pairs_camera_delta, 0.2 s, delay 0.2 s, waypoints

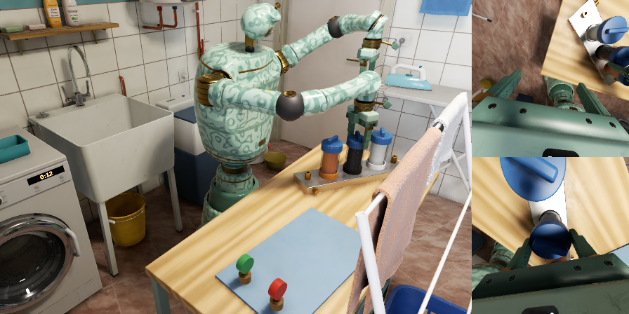R 442 -61 1227, 1 88 47, 35 44 -82, 73. L 525 -319 1365, 1 88 47, -58 39 -72, 110. Base. Camera 1539, -1 -88 -47

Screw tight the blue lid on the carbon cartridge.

R: position x=-1 y=-1 z=+0 rotation rx=+0.0 ry=+1.0 rz=+0.6 grip=+8 | L: position x=+0 y=+0 z=-1 rotation rx=+0.0 ry=-0.1 rz=+0.0 | base forward=+0 left=+0 turn_left=+0.0
